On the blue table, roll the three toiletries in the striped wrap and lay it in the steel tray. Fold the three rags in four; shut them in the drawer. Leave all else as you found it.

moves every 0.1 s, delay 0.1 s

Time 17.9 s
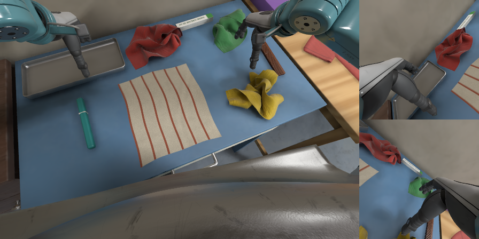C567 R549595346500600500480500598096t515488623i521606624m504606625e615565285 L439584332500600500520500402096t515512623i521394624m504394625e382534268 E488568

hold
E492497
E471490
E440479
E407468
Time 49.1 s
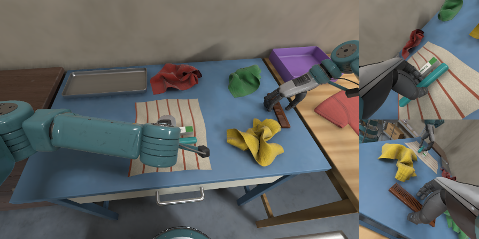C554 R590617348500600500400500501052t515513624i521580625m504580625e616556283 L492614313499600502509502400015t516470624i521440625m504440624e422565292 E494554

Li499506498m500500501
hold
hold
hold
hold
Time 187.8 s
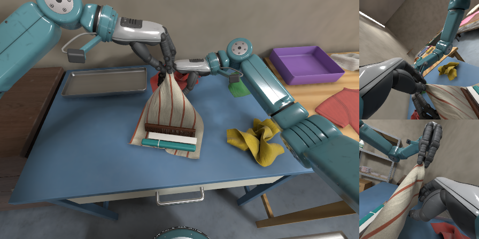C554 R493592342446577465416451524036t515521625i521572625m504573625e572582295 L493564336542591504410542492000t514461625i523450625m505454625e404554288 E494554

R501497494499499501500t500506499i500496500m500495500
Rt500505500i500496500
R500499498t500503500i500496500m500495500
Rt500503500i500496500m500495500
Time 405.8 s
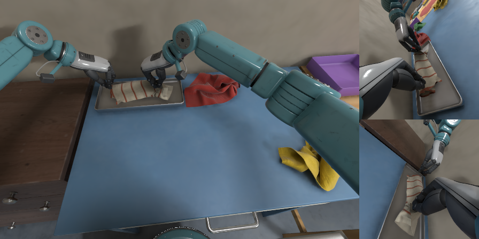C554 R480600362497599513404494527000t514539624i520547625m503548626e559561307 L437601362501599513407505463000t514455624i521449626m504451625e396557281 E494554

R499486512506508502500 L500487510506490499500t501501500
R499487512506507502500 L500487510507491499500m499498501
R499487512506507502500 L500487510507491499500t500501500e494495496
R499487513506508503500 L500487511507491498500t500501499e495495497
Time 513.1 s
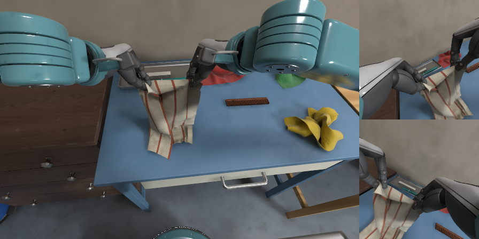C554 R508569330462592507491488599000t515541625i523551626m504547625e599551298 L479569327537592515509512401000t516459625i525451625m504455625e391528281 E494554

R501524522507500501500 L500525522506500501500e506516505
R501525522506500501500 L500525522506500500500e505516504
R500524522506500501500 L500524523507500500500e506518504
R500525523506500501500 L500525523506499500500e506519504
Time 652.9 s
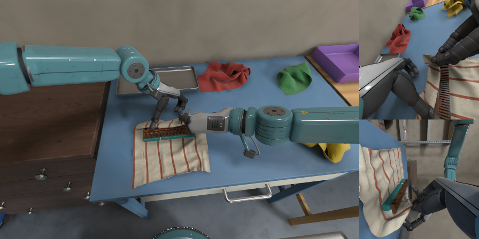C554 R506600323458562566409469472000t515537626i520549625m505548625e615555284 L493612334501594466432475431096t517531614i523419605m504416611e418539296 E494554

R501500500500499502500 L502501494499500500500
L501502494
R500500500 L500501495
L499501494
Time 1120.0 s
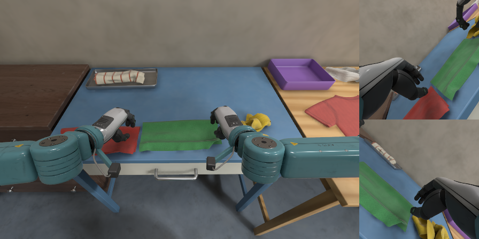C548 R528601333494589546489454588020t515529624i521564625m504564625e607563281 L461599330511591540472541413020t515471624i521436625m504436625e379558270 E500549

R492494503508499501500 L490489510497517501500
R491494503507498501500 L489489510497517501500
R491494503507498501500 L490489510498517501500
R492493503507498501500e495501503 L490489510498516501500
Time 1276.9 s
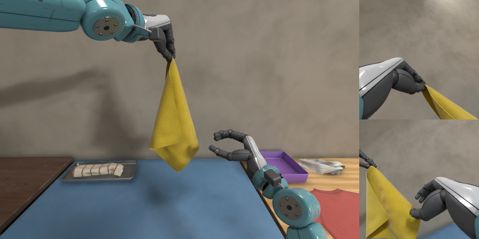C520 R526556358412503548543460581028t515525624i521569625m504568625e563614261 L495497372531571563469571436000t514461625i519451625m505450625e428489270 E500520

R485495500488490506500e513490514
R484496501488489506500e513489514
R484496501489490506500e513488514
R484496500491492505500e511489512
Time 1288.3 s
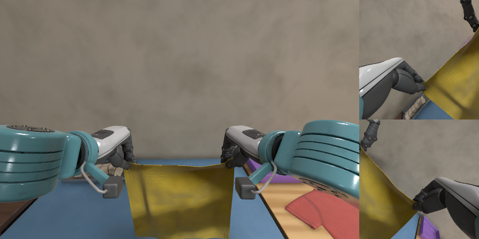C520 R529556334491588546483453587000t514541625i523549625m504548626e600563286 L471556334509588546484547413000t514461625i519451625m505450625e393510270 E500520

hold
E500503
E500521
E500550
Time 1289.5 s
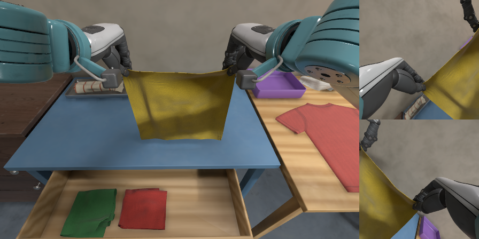C545 R529546337491588546482453586000t514541625i523549625m504548626e600553289 L470546338509588546484547413000t514461625i519451625m505450625e393500273 E500546

hold
hold
R500504496501501500500 L500505496501499500500
R500510492502501501500 L500510492502498500500
R500516490502502501500 L500516490503498500500e504502505
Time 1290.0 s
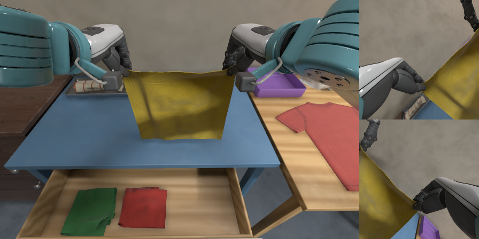C545 R529547336491588547483452586000t514541625i523549625m504548626e601554289 L470548337508588547485548413000t514461625i519451625m505450625e393501274 E500546

R501519491502502501500 L500520492503497500500
R500522500501502500500 L499523500
R500523510 L500524509
R500523517 L500523516
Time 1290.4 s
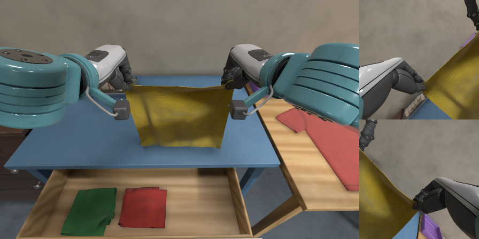C545 R529556335491587549486450585000t514541625i523549625m504548626e602559287 L470556335507586550488550415000t514461625i519451625m505450625e394503277 E500546

R500521518 L500521518
R500520519 L499520519e504511510
R500520519 L499520519e505511510
R500520519 L500520519e504512510
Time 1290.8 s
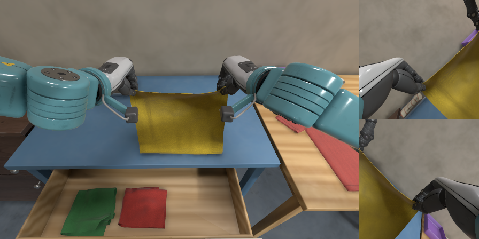C545 R529565343492587549486450586000t514541625i523549625m504548626e603564284 L470565343507586550488550414000t514461625i519451625m505450625e396509282 E500546

R500521519 L501521519e506513511
R500520519 L500520519
R500520519 L500520519
R500520519 L500520518
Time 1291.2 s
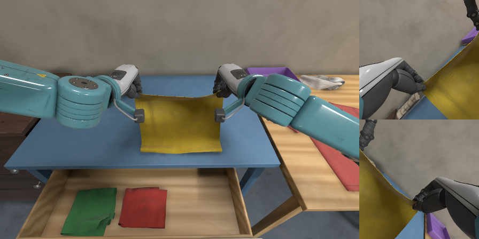C545 R529574351492587549486450586000t514541625i523549625m504548626e602568283 L470574351507586550487550414000t514461625i519451625m505450625e399514287 E500546

R500520519 L500520519
R500520519e498505500 L500520519e507512508
R500520518 L500520519e507511508
R500520519 L500520519
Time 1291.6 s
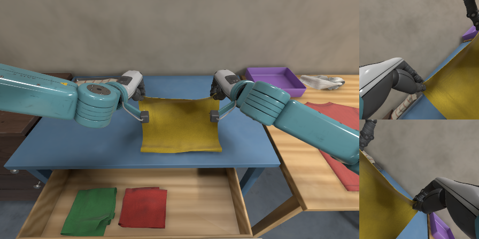C545 R529582359492587549485450586000t514541625i523549625m504548626e601571282 L470582359507587550487550414000t514461625i519451625m505450625e402520291 E500546

R500520517 L500519517e505518507
R500519508 L500518508e499522504
R500516497 L500516497
R500514486 L499515486
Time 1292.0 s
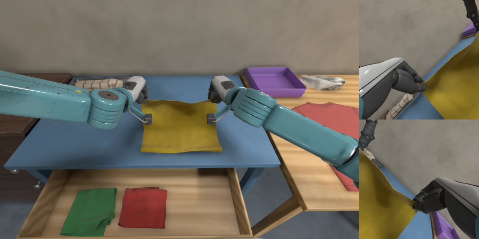C545 R529590364492587549485450586000t514541625i523549625m504548626e599574282 L470590364507587550487550414000t514461625i519451625m505450625e403528294 E500546

R500513479 L500513479
R500514476 L500514476
R500515476 L500515476
R500516477 L500516477e497510499
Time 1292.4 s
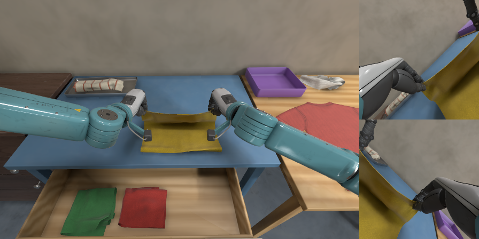C545 R529596355491587549486450585000t514541625i523549625m504548626e601578277 L470596356507586550488550415000t514461625i519451625m505450625e401533293 E500546

R500516478 L500516478e499508500
R500513482 L500513482e500507500
R500509487 L500510487
R500505494 L500505493
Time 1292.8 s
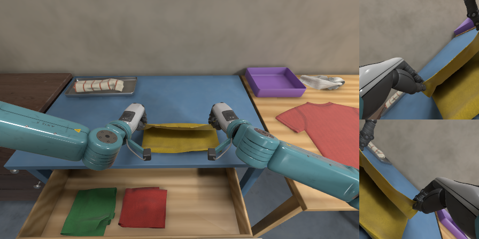C545 R529602347491587549486450585000t514541625i523549625m504548626e603582272 L470603347507586550488551415000t514461625i519451625m505450625e400537293 E500546

L500502498
hold
R500500500
hold
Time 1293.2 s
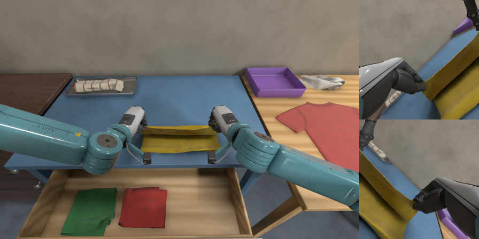C545 R529603346492587549486450585000t514541625i523549625m504548626e603583271 L470603346507586550488550415000t514461625i519451625m505450625e400538293 E500546

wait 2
R500502498 L500502498
R501504496 L500504496499500500500e498506499
R501507493499500500500 L501507493498500500500e496512498
R501509491 L501509491498500500500e497512498
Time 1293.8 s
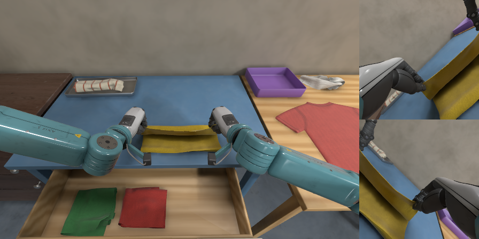C545 R529604345491587549486450586000t514541625i523549625m504548626e604583270 L470604345507587549487550414000t514461625i519451625m505450625e400539293 E500546

R501510491499500499500 L500510490e498510498
R501510490498500499500 L500509490499500500500
R501510490 L501509490498500500500
R501509491499500500500 L501510490
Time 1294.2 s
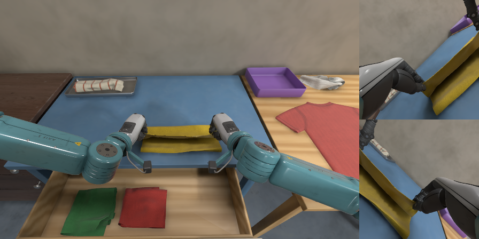C545 R529608341492588547485452586000t514541625i523549625m504548626e604585268 L470608341507588548487548413000t514461625i519451625m505450625e399544292 E500546

R501509491498499500500e504500496 L501510490498500500500
R501508491e504500497 L501509490
R501507492499500500500e502501497 L501507492
R501506494 L501505494499500501500
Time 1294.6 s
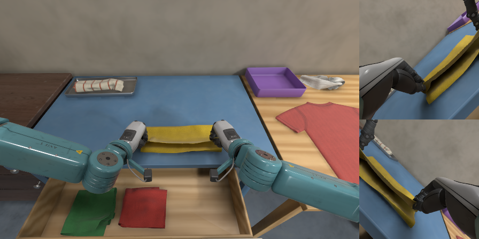C545 R530612337492589545484454587000t514541625i523549625m504548626e606585266 L471612337507589545487546412000t514461625i519451625m505450625e399546292 E500546

hold
hold
hold
hold
R500500498 L500501499
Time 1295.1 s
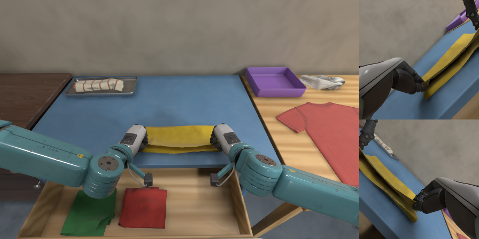C545 R530613336492589545485454588000t514541625i523549625m504548626e606585265 L471613335506589545487545412000t514461625i519451625m505450625e400547292 E500546

R500501496 L500501497
R500501495 L500501495
R500501494 L500501494501500499500
R499500494 L500501495
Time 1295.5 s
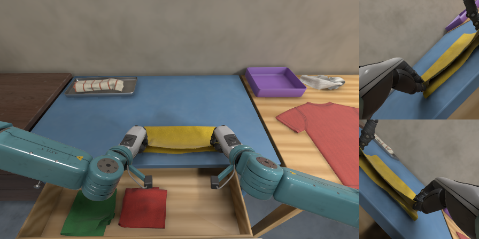C545 R530613334492589545485454588000t514541625i523549625m504548626e606586264 L471613334506589545487545412000t514461625i519451625m505450625e400548292 E500546

R499500495499501500500 L500500496
hold
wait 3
Rt502515494i497491496m501495497 Lt503482494i501510496m500503498
Rt501504498i498500499m500504499 Lt502493497i501500499m499496499
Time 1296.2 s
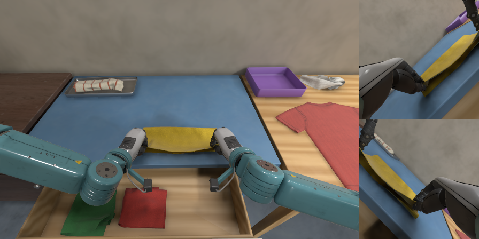C545 R530614332492589544485455588000t514541625i523549625m504548626e606586264 L471614333507589545487546412000t514461625i519451625m505450625e399549292 E500546

Rt501492500i498511501m500513500 L500500499t501506499i501488501m499489500
Rt501488500i499516501m500514500 Lt501510499i500485500m500487500
R500500499t501487500i499514499m500513500 Lt501511500i500484500m500489501
Rt500493500i500506499m500506500 Lt500507500i500492499m500495500
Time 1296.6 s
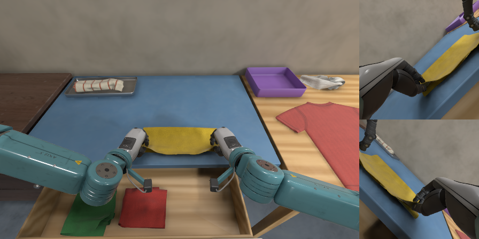C545 R530614332492589544485455588008t515536624i521559626m504559625e606586264 L471614332507589545487546412008t515465624i521443626m504440625e399549292 E500546

Rm500502500 Lt500502500i500498500
hold
Ri500499500
R501499499t500501500 L500499499
hold
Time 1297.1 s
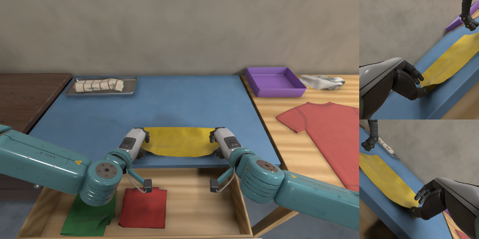C545 R530614332492589544485455588021t515529624i521564625m504565625e606586263 L471614332507589545487546412021t515471624i521435626m504435625e399549292 E500546

R500499498 L500499498
L500499498
R500499498 L500499498
R500499498 Le502498501
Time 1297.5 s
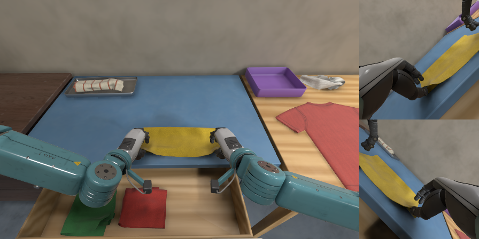C545 R530613331492589544485455588020t515530624i521564625m504565625e607586263 L471613331507589545487546412020t515471624i521435626m504435625e399549291 E500546

L500500499
L500500499
hold
hold
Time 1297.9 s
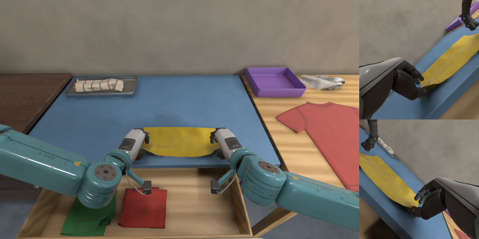C545 R530613331492589544485455588020t515530624i521564625m504565625e607586263 L471613331507589545487546412020t515471624i521435626m504435625e400548292 E500546

hold
R500499498 L500499499
R500499497 L500499497
R501499495 L499498496
R501498494 L499498494
R500498494 L499498494
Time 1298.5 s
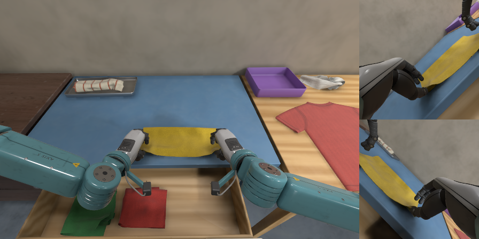C545 R530613330492589544485455588020t515530624i521564625m504565625e607586262 L471613330507589545487546412020t515471624i521435626m504435625e399548291 E500546

R501498495 L500499494
R501499495 L500499495
R501499496 L500499496
hold
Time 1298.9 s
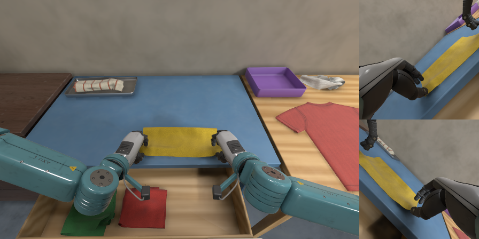C545 R530612327492589544485455588020t515530624i521564625m504565625e608586261 L471612328507589545487546412020t515471624i521435626m504435625e399549291 E500546

hold
hold
R499498501499497499500t500494500i500506500m500506500 L500497502499503501500t500505500i500495500m500494500
R499495501498493498500t500488500i500512500m500511500 L501495504497506501500t500511500i500489500m500489500
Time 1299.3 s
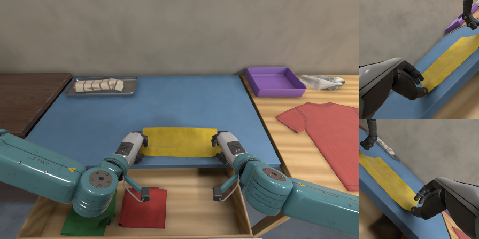C545 R530612327492589544485455588020t515529624i521564625m504565625e608586261 L471612327507589545487546412021t515471624i521435626m504435625e398549291 E500546

R499491501496489498500m500510500 L502492507496510502500t500511500m500490500e486489491
R498489501495486498500 L502489510495513502500m500494500
R498488502495485498500 L502489510494514502500
R498489502495485498500 L503488510494515502500i500499500
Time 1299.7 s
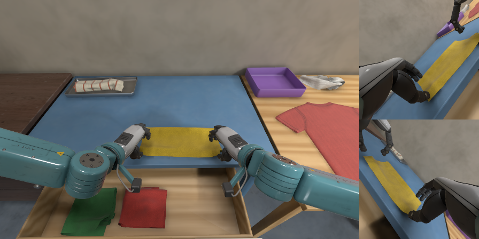C545 R529608327488592537469461587042t515518624i521576625m504576625e612580263 L472608330511592538472540413042t515482624i521425626m504424625e394544288 E500546

R498489502494485498500 L503489510494515502500
R497489502494484497500 L503489509494514502500
R497490502495484497500e507476511 L504490510495514502500e502474499
R495492503495485498500e504478511 L506491511495515503500e509470503
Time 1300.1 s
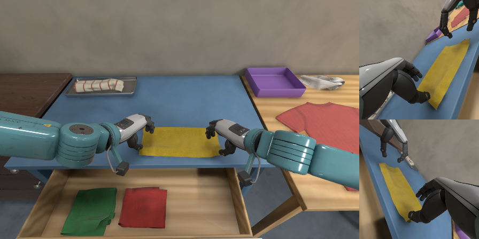C545 R528604328485595527448469580043t515518624i521576625m504576625e616571267 L473604334515595527452531418044t515483624i521424626m504424625e390534286 E500546

R492495503496486498500 L509495511496515503500e515473507
R488498503497485497500 L512498511497515503500e518477509
R486501504498485496500 L513501511497516504500
R485501504498485496500 L514501512498516504500
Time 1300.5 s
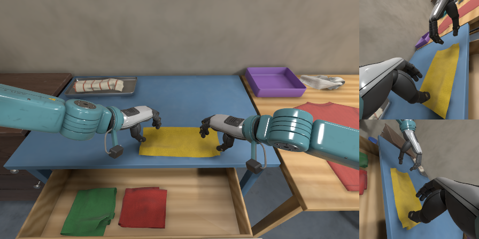C545 R524602329484597518431476568043t515518624i521576625m504576625e616564272 L477602338515597519434524429044t515483624i521424626m504424625e396523288 E500546

R485502503498486496500 L515502512498516504500
R485502504498486496500 L515502512498515504500
R485503504497485496500 L514501512498515504500
R485502504497485496500 L515501512498516503500
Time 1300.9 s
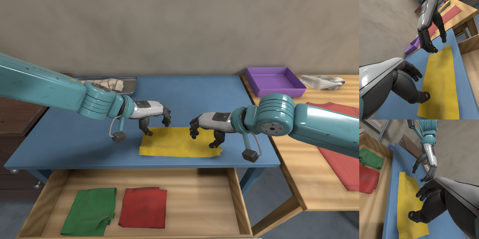C545 R518603330487598512417482552043t515518624i521576625m504576625e610561279 L483603343513598512418517446044t515483624i521424626m504424625e409515293 E500546

R485501504498485496500 L515501513498516503500e531499511
R485501504498485496500 L514502512497515504500e526505510
R485502504498485496500e489500509 L513503511497515505500e525510510
R485503503498486496500e479497514 L515503511498515504500e524514509
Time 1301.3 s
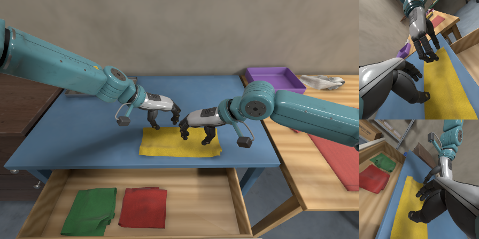C545 R512603331491599506406489533043t515518624i521576625m504576625e603558286 L489603348509599506407511466044t515483624i521424626m504424625e423513297 E500546

R485502504498486496500e477496514 L516502512498516503500e523517509
R484503503498486496500e476499514 L515504511498515503500e523522509
R484509503499488497500e477503511 L515510509498512503500e521526508
R485514502499491498500 L515515507499509503500e518528506
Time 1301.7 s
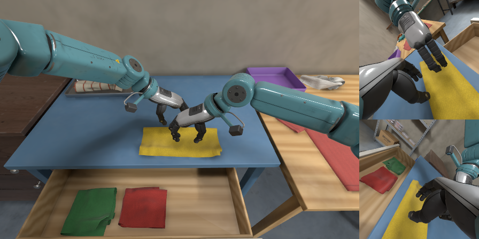C545 R505605333495600501401495513043t515518624i521576625m504576625e593558292 L496605353505600501401505487044t515483624i521424626m504424625e433521301 E500546

R488518501 L512517503e512526506
R491517500 L509516501e505520503
R495510500 L505510501e501511501
Le500503500
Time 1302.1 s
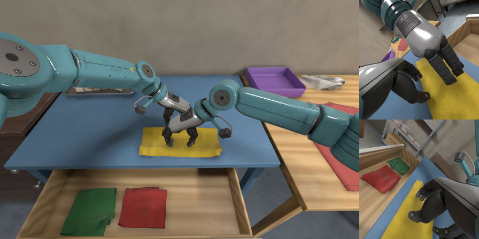C545 R501612333497600500400497507043t515518624i521576625m504576625e586561295 L500612354503600500400503493044t515483624i521424626m504424625e439531303 E500546

R500501500
hold
hold
R500501500 L500502500
R500503500 L500504500500501500500
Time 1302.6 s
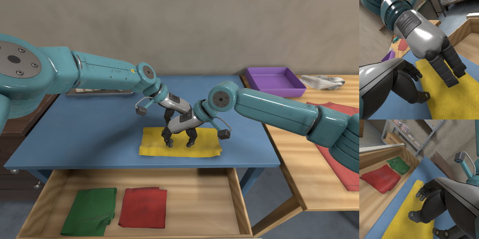C545 R500612333496600501400496507043t515518624i521576625m504576625e586561295 L501612354503600501400503493044t515483624i521424626m504424625e439532304 E500546

R500506500 L500506500
R500508500 L500507500e497510501
R500508500 L500508499
R500508500 L499508500
